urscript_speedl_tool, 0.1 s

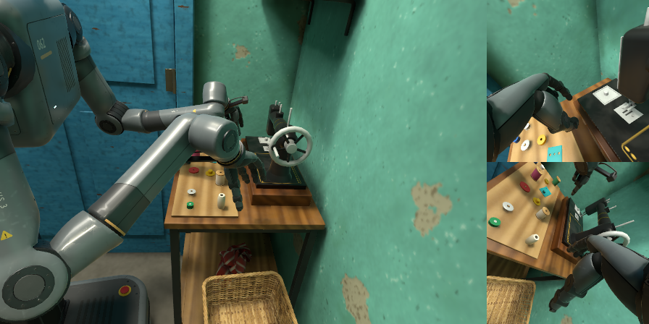R 46 414 567, 34 94 -8, 26 -1 97, 96, tips 17 -13 122, 29 106 123, 6 107 125, -18 107 121. L 22 425 983, 36 93 12, -2 14 -99, 22, tips 17 -21 124, 26 -75 125, 6 -44 75, -13 -40 66. Base. Camera 548, 5 50 86, 100 -10 0

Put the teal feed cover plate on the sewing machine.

speedl(in_tool([0.000, 0.000, 0.000, 0.00, 0.00, 0.00]), a=5) # right
rq_move(0) # right
set_thumb([0.000, 0.000, 0.000]) # right
set_index([0.000, 0.000, 0.000]) # right
set_middle([0.000, 0.000, 0.000]) # right
set_ring([0.000, 0.000, 0.000]) # right
speedl(in_tool([-0.033, 0.032, -0.043, -0.01, 0.02, -0.37]), a=5) # left
rq_move(217) # left
set_thumb([0.000, -0.042, 0.001]) # left
set_index([0.006, -0.022, 0.000]) # left
set_middle([0.000, 0.000, 0.000]) # left
set_ring([0.000, 0.000, 0.000]) # left
set_base([0.000, 0.000, 0.00])
